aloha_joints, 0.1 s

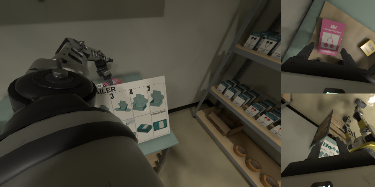R joints 67 54 -47 102 104 -97 100, 430 -200 294, -4 48 -88, -80 -54 -26, 50. L joints 67 80 -117 33 -39 57 -54, 265 744 49, 14 2 -99, 13 -99 0, 88. Torso joints 480. Base. Head 55 43. Camera 88 68 539, 42 60 -68, 82 -57 0
[1.171, 1.402, -2.048, 0.577, -0.687, 0.992, -0.945, 0.80, 1.168, 0.942, -0.815, 1.776, 1.815, -1.701, 1.745, 0.45, 0.480, 0.000, 0.000, 0.000, 0.961, 0.752]

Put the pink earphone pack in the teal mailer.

[1.017, 1.312, -2.025, 0.441, -0.528, 0.997, -1.024, 0.56, 1.168, 0.942, -0.815, 1.775, 1.815, -1.701, 1.745, 0.45, 0.480, 0.000, 0.000, -0.001, 0.959, 0.752]
